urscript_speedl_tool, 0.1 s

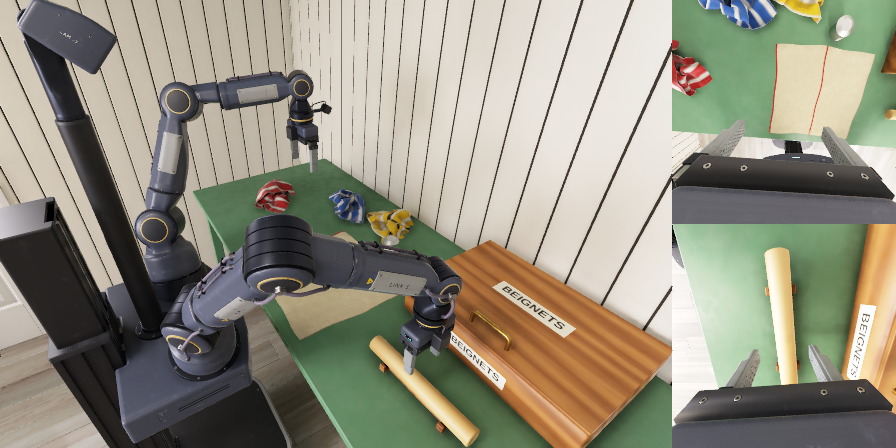R 181 670 498, 0 100 0, 81 0 58, 70. L -100 446 1035, 0 100 0, 53 0 -85, 110. Base. Camera 794, 0 55 84, 100 1 0

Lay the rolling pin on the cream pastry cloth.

speedl(in_tool([-0.009, -0.001, 0.108, 0.00, 0.00, 0.00]), a=5) # right
rq_move(93) # right
speedl(in_tool([0.000, 0.000, 0.000, 0.00, 0.00, 0.00]), a=5) # left
rq_move(0) # left
set_base([0.000, 0.000, 0.00])
